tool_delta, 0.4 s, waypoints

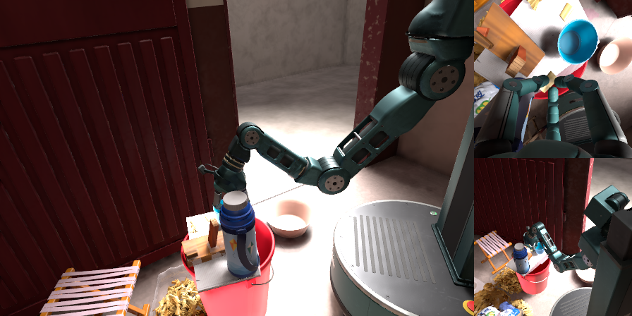R -65 531 691, -5 99 14, 84 -4 55, 11, tips 0 -16 151, 10 6 150, -12 7 150. Camera 979, -4 46 89, 100 9 0

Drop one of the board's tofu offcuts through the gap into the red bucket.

R454553563501489529498t500502499i500500501m502499499
